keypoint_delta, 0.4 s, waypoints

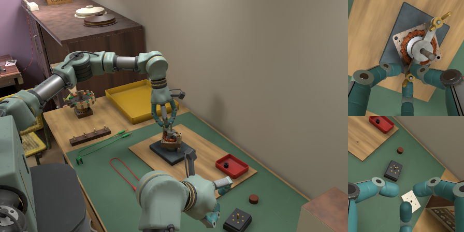R 82 576 593, 51 61 60, 76 0 -65, 24, tips 0 -20 133, 17 9 133, -17 10 133. L -54 686 1119, 13 98 -16, 5 -17 -98, 19, tips 0 16 146, 14 -8 147, -19 -8 148. Base. Camera 804, -2 51 86, 100 4 0

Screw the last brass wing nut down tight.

R500500500503500498496500504t500500499i500500500m500500500 L497500502505502514497499484t500503502i500500500m516499495 B500500500
